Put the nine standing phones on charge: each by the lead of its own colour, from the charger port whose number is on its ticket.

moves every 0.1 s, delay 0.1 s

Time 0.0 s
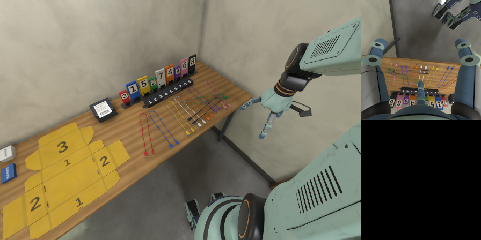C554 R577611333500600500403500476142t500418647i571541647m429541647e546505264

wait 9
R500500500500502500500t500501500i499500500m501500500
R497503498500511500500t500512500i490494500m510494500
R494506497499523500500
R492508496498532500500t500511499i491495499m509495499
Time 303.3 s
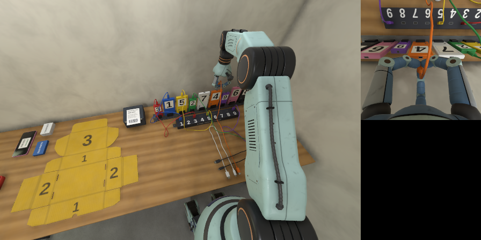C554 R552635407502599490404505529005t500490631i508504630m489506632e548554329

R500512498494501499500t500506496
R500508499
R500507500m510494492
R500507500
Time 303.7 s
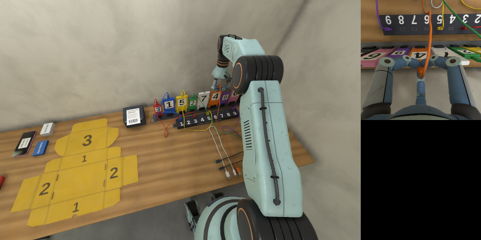C554 R552640407503599484405507529005t500490631i509503631m490507631e548559332

R500508500
Rt500507496i491496494m511493492
R500506499t500508496i489496493m511492492
Rt500509495i487496491m512491491
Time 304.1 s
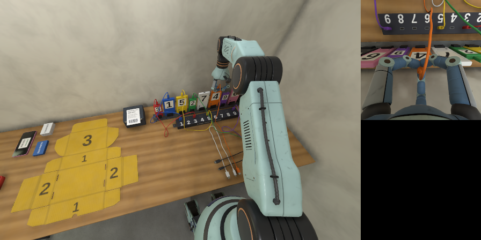C554 R552640407503599485405507529004t500490630i509501630m490507629e548559332

hold
Rt500511493i485495489m515490489
R500502500t501516488i478491480m521486481
R500499500t500513491i482493485m517489486
R500499500t500504497i493497496m506496496
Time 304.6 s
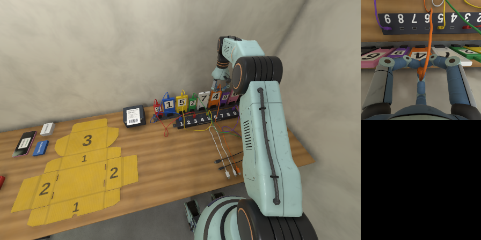C554 R552640407503599485405507529003t500491630i509501630m490507630e548559332

R500499500t500498500i501500500m499500500
Rt500496500i503501500m497501500
Rt500496500i504502500m497501500
Rm498501499
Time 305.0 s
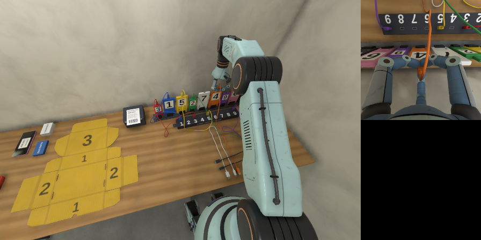C554 R552640407503599484405507529008t500488630i511501631m488508630e548559332

hold
Ri500501500m501500500
Ri500501499m501499500
R500499500502500500500
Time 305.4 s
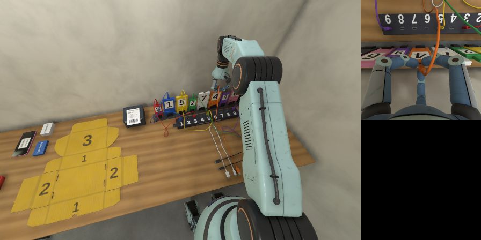C554 R552640407503599484405507529012t500486630i513503631m488508630e548559332

R500498500505499501500
R500495500508499502500
R501493500510499502500i500501500
R500492500509499501500
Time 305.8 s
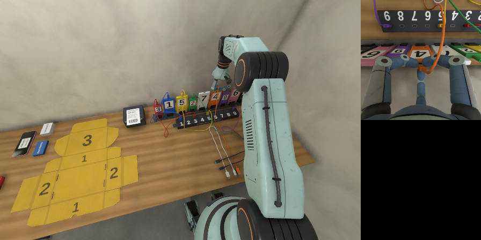C554 R552639407501600493404503529012t500486630i513504630m488508630e548550328

R500492500505499501500t500503502i496502502m501499503
hold
Rt500503502i501503501
R499501501500500500500t500504501i502502500m498501500
